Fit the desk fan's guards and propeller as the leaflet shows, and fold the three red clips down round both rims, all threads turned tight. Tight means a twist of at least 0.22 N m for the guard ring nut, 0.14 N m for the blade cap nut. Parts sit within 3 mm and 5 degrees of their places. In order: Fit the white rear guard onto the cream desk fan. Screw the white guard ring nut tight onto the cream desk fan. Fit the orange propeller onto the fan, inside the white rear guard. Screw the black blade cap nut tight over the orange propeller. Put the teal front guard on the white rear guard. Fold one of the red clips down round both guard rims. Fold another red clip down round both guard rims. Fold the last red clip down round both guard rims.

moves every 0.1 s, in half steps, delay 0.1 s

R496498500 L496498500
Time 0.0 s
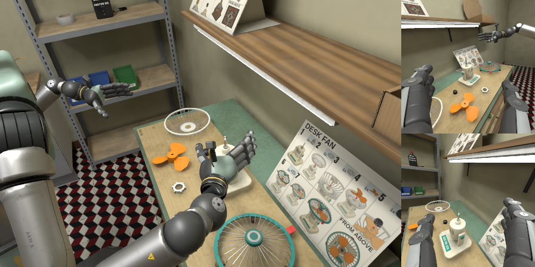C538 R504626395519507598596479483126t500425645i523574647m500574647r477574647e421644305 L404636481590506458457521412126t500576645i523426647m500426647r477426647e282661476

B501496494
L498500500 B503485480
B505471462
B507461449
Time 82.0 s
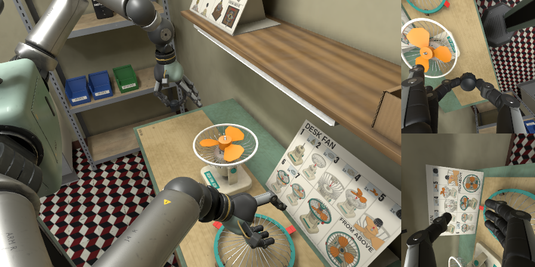C538 R529652351574564519447574459064t500459645i523540647m500540647r477540646e456581266 L467621448500600500400500497025t500522644i523414642m500480646r477422645e405532490

L602510473500458500500
L603536487
L596558497t500482494e567548431
L582574504m500527488e562562446
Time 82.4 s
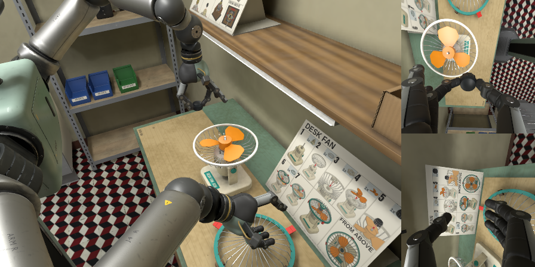C538 R529652351574564519447574459064t500459645i523540647m500540647r477540646e456581266 L485620442499600500407499464025t500522644i523414642m500480646r477422645e420536474

L564588507e557574462
L546596507e546574475
L525584508t500483494m500526489e529556488
L508562505500500498500
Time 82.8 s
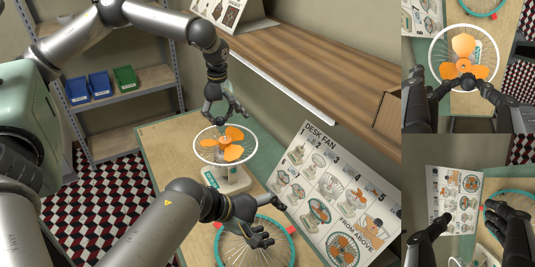C538 R529652351574564519447574459064t500459645i523540647m500540647r477540646e456581266 L502637442499600500407499464025t500522644i523414642m500480646r477422645e432550465

L500530502t500484494m500525490
L496508502m500524490
hold
hold
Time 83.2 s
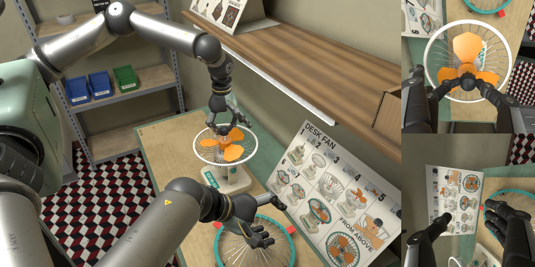C538 R529652351574564519447574459064t500459645i523540647m500540647r477540646e456581266 L505648443500600500407500464025t500522644i523414642m500480646r477422645e434555465

L500506500
L502514500
L500516500e508524499
L496512502e508524503
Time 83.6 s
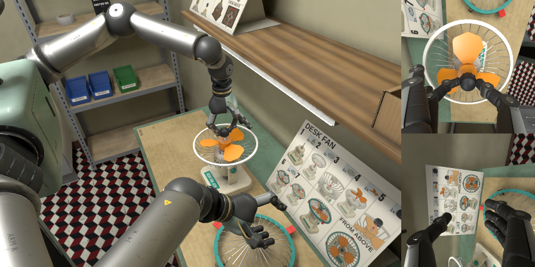C538 R529652351574564519447574459064t500459645i523540647m500540647r477540646e456581266 L505649442500600500407500464025t500522644i523414642m500480646r477422645e435557465

L496510502
L496508502
L496510500
L496510500
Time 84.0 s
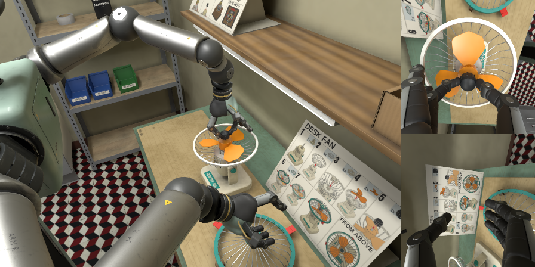C538 R529652351574564519447574459064t500459645i523540647m500540647r477540646e456581266 L505653442500600500407500464025t500522644i523414642m500480646r477422645e436560466

L496506502
hold
hold
L496500502500526500500
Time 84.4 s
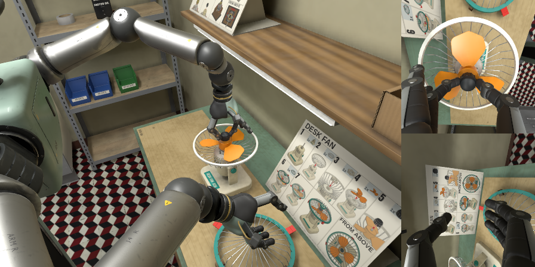C538 R529652351574564519447574459064t500459645i523540647m500540647r477540646e456581266 L506654442500600500407500464025t500522644i523414642m500479646r477422645e436561466

L496500502500556500500
L496500502500582500500
L496500502500598500500e495478484
L494500502500604498500e497482488
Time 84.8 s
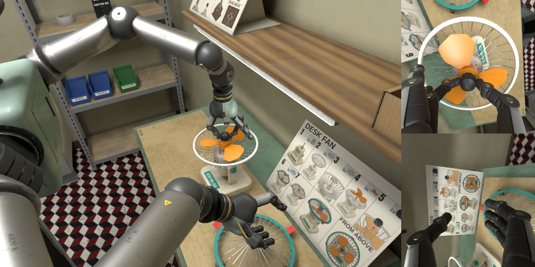C538 R529652351574564519447574459064t500459645i523540647m500540647r477540646e456581266 L506654442500600500400500501025t500522644i523414642m500479646r477422645e436559465

L496500502500606498500e503498492
L496500502500604500500
L496500502500606500500e503502492
L496500500500606500500e504510496
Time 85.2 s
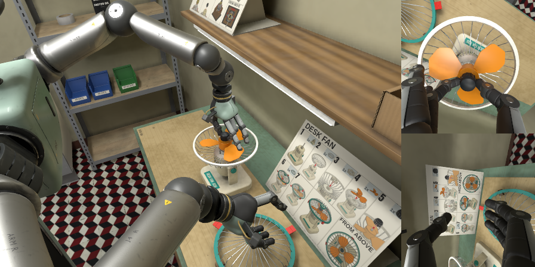C538 R529652351574564519447574459064t500459645i523540647m500540647r477540646e456581266 L505654442500600500437500578025t500522644i523414642m500479646r477422645e435555463

L496500500500606500500e504510496
L496500500500606500500e502504494
L496500500500606498500e502504496
L496500500500606498500e502504496
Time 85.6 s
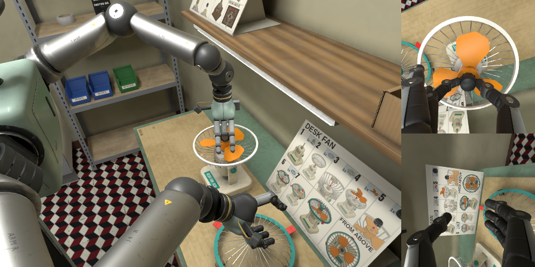C538 R529652351574564519447574459064t500459645i523540647m500540647r477540646e456581266 L505654443500600500512500599025t500522644i523414642m500480646r477422645e435555463

L496500500500606500500e502504494
L496500500500606500500e505506492
L496500500500606498500e504506496
L496498500500606498500e502504496
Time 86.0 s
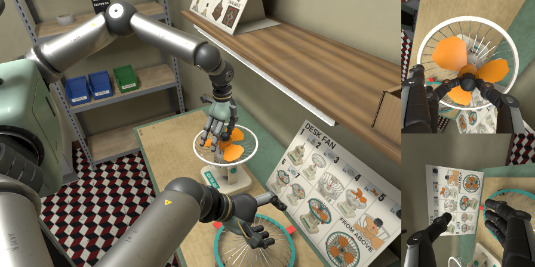C538 R529652351574564519447574459064t500459645i523540647m500540647r477540646e456581266 L505654443500600500573500568025t500522644i523414642m500480646r477422645e435555463

L496498500500606500500e503504492
L496498500502606500500e505508492
L494498500500604498500
L494498500500606498500e502502496
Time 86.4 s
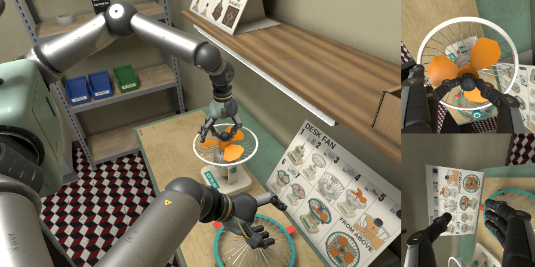C538 R529652351574564519447574459064t500459645i523540647m500540647r477540646e456581266 L506654443500600500599500486025t500522644i523414642m500480646r477422645e435556463

L494498500500606498500e506508494
L496498500500606500500e504508494
L494498500500606500500e502504494
L494498500500606498500e502502494
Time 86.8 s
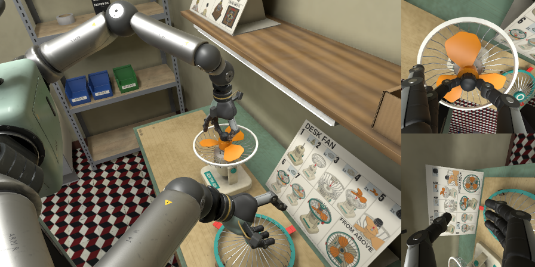C538 R529652351574564519447574459064t500459645i523540647m500540647r477540646e456581266 L506654443500600500567500425025t500523644i523414642m500480646r477422645e435555463

L494498500500604498500e504504494
L494498500500604500500
L494498500500604500500
L494498500500588500500
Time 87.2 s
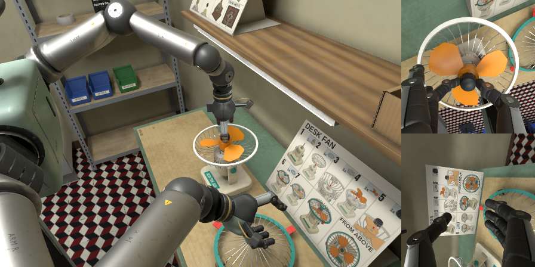C538 R529652351574564519447574459064t500459645i523540647m500540647r477540646e456581266 L506654443500600500484500401025t500523644i523414642m500480646r477422645e435554463

L494498500500568500500
L494498500500540500500
hold
hold
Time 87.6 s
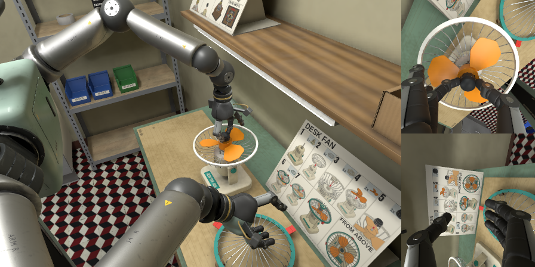C538 R529652351574564519447574459064t500459645i523540647m500540647r477540646e456581266 L506654442500600500444500417025t500522644i523414642m500479646r477422645e434551459

Lt500488496m500520493
Lt500496499m500507498
Lt500501500m500500501
Lm500499500
Lt500501500
L496498502t500501500
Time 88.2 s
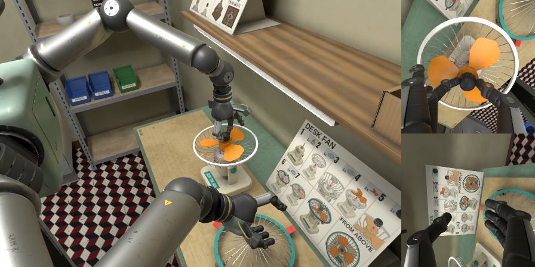C538 R529652351574564519447574459064t500459645i523540647m500540647r477540646e456581266 L505654442500600500445500417029t500523644i523414642m500476647r477422645e434551459

Lt500504500m500499499
Lt500505500i500495496m500496499r500492496
Lt500505500i500491494m500495500r500486492
Li500487491r500486492
L498498502500496498500i500490492m500498501r500487492
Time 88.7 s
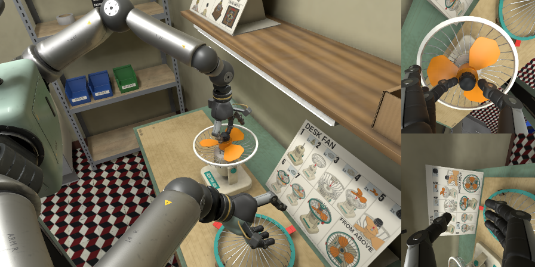C538 R529652351574564519447574459064t500459645i523540647m500540647r477540646e456581266 L505654442499600500445500417038t500528644i523407637m500472646r477413640e434551460

L498498502500474500500t500502501r500490493
L496498502498448500500i500496497r500491493
L496498502498424500500i500493494r500494495
L496498502500406500500
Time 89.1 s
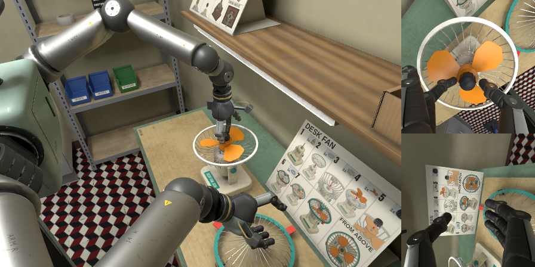C538 R529652351574564519447574459064t500459645i523540647m500540647r477540646e456581266 L505654442500600500470500405041t500530645i523403634m500471647r477400632e434552461

L498498502500400500500i500496496
L496500502500400500500r500499499
L496498502500398500500
L496498502500398500500
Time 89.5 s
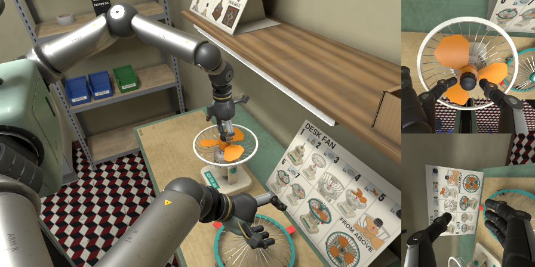C538 R529652351574564519447574459064t500459645i523540647m500540647r477540646e456581266 L505654442500600500534500406042t500531645i523398630m500471647r477398630e435557465

L496498502500398500500
L496498502498398502500
L496498502498398502500e504512496
L496500502500398500500e502504494
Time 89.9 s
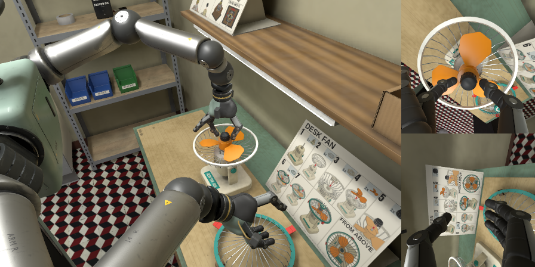C538 R529652351574564519447574459064t500459645i523540647m500540647r477540646e456581266 L505654442500600499594500465042t500531645i523397629m500471647r477398629e436562467

L496498500500398500500e503502492
L496500500500398500500e505508492
L496498500500398500500e505504490
L496498502500398500500e503500490
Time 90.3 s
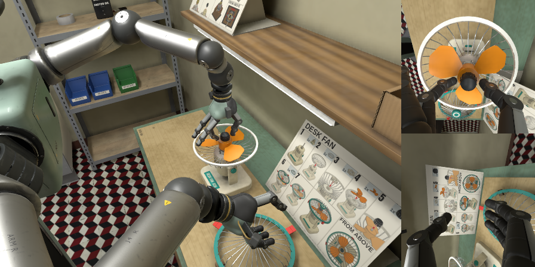C538 R529652351574564519447574459064t500459645i523540647m500540647r477540646e456581266 L505654442500600500591500541042t500531645i523397629m500471647r477398629e436563467

L496498502500398500500e502504494
L496498500498398500500e504506494
L496498502498398500500e502500494
L496498504500398500500e503500492
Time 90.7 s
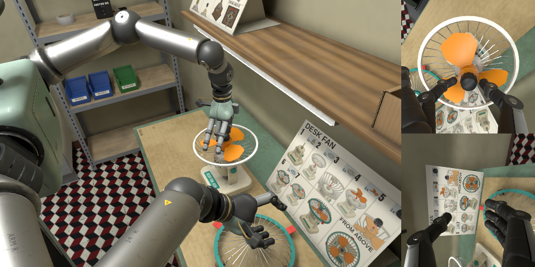C538 R529652351574564519447574459064t500459645i523540647m500540647r477540646e456581266 L505654442500600500537500593042t500531645i523397629m500471647r477398629e436563467

L496498500500398500500e505506490
L496500500498398500500e504508494
L496500502498398500500e504506494
L496498502498400500500e505502492
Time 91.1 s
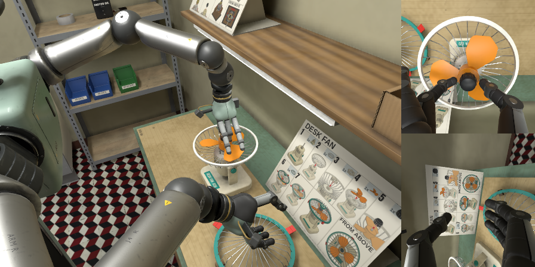C538 R529652351574564519447574459064t500459645i523540647m500540647r477540646e456581266 L505654442500600500462500592042t500531645i523397629m500471647r477398629e436563467

L496498502500416500500e503498490
L496498502500436500500
L496498500500462500500
hold
